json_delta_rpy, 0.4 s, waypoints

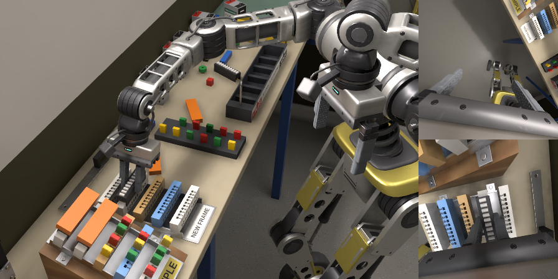R 602 -45 926, 17 12 -98, 77 -63 5, 24. L 298 272 1221, 0 0 -100, 0 -100 0, 110. Base. Camera 688 782 1735, -24 -73 -64, -95 32 0

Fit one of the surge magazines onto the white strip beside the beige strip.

{"right": {"position": {"x": 0.8, "y": 0.1, "z": -13.3}, "rotation": {"roll": 2.3, "pitch": 2.4, "yaw": 0.1}, "grip": 0.00}, "left": {"position": {"x": 0.3, "y": -0.4, "z": 0.0}}}
